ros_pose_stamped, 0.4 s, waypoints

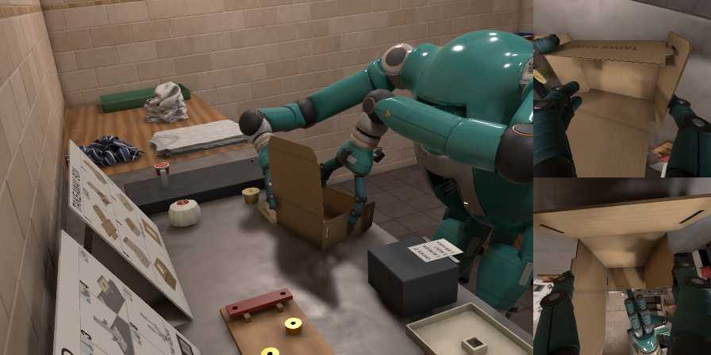R 505 -85 60, -11 76 -64, -99 -14 0, 126, tips 0 -75 146, 12 74 147, -12 74 146. L 471 37 81, 32 -30 -90, -6 94 -33, 117, tips 0 68 145, 12 -66 146, -12 -66 146. Base. Camera 1003 915 542, -36 -86 -36, -90 42 -10
right_pose: {position: {x: 0.5049, y: -0.0851, z: 0.0605}, orientation: {x: -0.685, y: 0.593, z: 0.319, w: 0.276}}
right_gripper: {position: 0.1261}
right_thumb: {thumb_x: 0.0000, thumb_y: -0.0751, thumb_z: 0.1458}
right_index: {index_x: 0.0115, index_y: 0.0745, index_z: 0.1467}
right_middle: {middle_x: -0.0115, middle_y: 0.0745, middle_z: 0.1464}
left_pose: {position: {x: 0.4713, y: 0.0366, z: 0.0812}, orientation: {x: -0.054, y: 0.973, z: -0.162, w: 0.153}}
left_gripper: {position: 0.1169}
left_thumb: {thumb_x: 0.0000, thumb_y: 0.0679, thumb_z: 0.1451}
left_index: {index_x: 0.0115, index_y: -0.0662, index_z: 0.1461}
left_middle: {middle_x: -0.0115, middle_y: -0.0659, middle_z: 0.1465}
base: {forward: 0.0000, left: 0.0000, turn_left: 0.000}

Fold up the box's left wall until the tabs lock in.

right_pose: {position: {x: 0.5033, y: -0.0835, z: 0.0598}, orientation: {x: -0.688, y: 0.590, z: 0.321, w: 0.274}}
right_thumb: {thumb_x: 0.0000, thumb_y: -0.0717, thumb_z: 0.1463}
right_index: {index_x: 0.0115, index_y: 0.0746, index_z: 0.1466}
right_middle: {middle_x: -0.0115, middle_y: 0.0745, middle_z: 0.1467}
left_pose: {position: {x: 0.4720, y: 0.0334, z: 0.0794}, orientation: {x: -0.053, y: 0.973, z: -0.165, w: 0.153}}
left_gripper: {position: 0.0996}
left_thumb: {thumb_x: 0.0000, thumb_y: 0.0612, thumb_z: 0.1468}
left_index: {index_x: 0.0115, index_y: -0.0670, index_z: 0.1466}
left_middle: {middle_x: -0.0115, middle_y: -0.0658, middle_z: 0.1461}
base: {forward: 0.0000, left: 0.0001, turn_left: 0.000}
